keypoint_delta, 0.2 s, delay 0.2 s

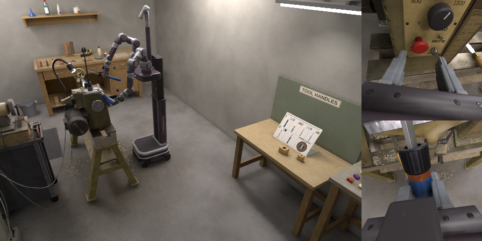R -894 1007 2826, -37 91 -20, -48 0 88, 35. L -704 1145 2394, -81 55 -20, -23 1 97, 55. Base. Camera 1524, 0 49 87, 100 0 0

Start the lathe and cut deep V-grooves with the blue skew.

R500499500483499530517499469 L472506491501503498502502498 B500500500
